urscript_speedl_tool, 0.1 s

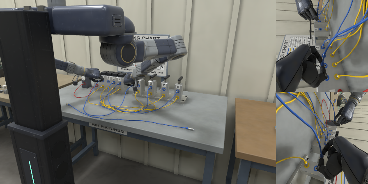R -36 408 1298, 26 64 72, -94 0 33, 2, tips 17 34 106, 19 58 108, 7 44 64, -10 41 57, -22 41 51. L -277 407 1404, 26 65 72, -97 17 19, 2, tips 18 -34 106, 19 -57 108, 6 -45 63, -10 -43 56, -22 -42 51. Base. Camera 1366, 0 33 94, 100 0 0

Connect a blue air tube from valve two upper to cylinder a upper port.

speedl(in_tool([-0.001, -0.015, 0.095, 0.12, 0.02, 0.10]), a=5) # right
rq_move(255) # right
set_thumb([0.000, 0.000, 0.000]) # right
set_index([0.000, 0.000, 0.000]) # right
set_middle([0.000, 0.000, 0.000]) # right
set_ring([0.000, 0.000, 0.000]) # right
set_little([0.000, 0.000, 0.000]) # right
speedl(in_tool([0.002, -0.049, 0.103, 0.47, 0.05, 0.30]), a=5) # left
rq_move(255) # left
set_thumb([0.001, -0.011, -0.001]) # left
set_index([-0.001, 0.011, -0.010]) # left
set_middle([0.000, 0.000, 0.000]) # left
set_ring([0.000, 0.000, 0.000]) # left
set_little([0.000, 0.000, 0.000]) # left
set_base([0.000, 0.000, 0.00])
